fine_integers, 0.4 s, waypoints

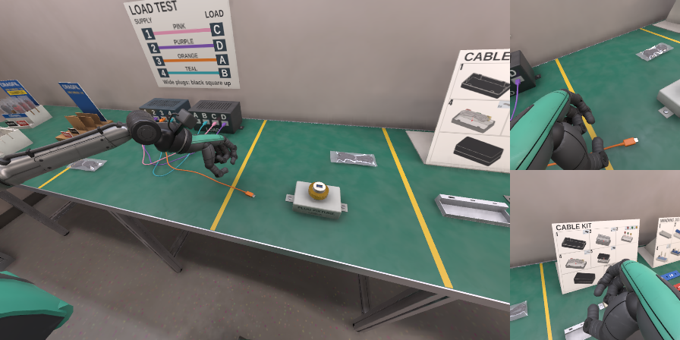R 552 -329 320, 26 34 -90, 78 -62 0, 5, tips 17 32 107, 18 61 108, 6 43 74, -10 40 66, -22 39 60. L 506 226 71, -7 -45 -89, -99 12 1, 11, tips 17 -28 107, 17 -66 108, 6 -43 74, -10 -40 66, -22 -39 59. Base. Head 18 30. Camera 192 29 399, 68 27 -68, 31 -95 -8
55150,-32899,32025,-26031,-12586,-5829,465,1749,3248,10688,1795,6121,10803,631,4304,7365,-1026,4009,6571,-2154,3896,5957,50648,22612,7105,18216,-20574,4272,1123,1747,-2819,10660,1749,-6556,10766,582,-4327,7413,-1026,-4009,6594,-2174,-3922,5943,0,0,0,3216,5196

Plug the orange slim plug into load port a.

55154,-32897,32021,-26032,-12587,-5830,445,1770,3222,10673,1794,6086,10796,627,4309,7379,-1032,4002,6557,-2110,3939,5905,48977,20384,3607,17041,-21334,4104,1127,1748,-2799,10662,1749,-6527,10737,576,-4331,7427,-1041,-4006,6551,-2123,-3970,5872,0,3,0,3201,5193
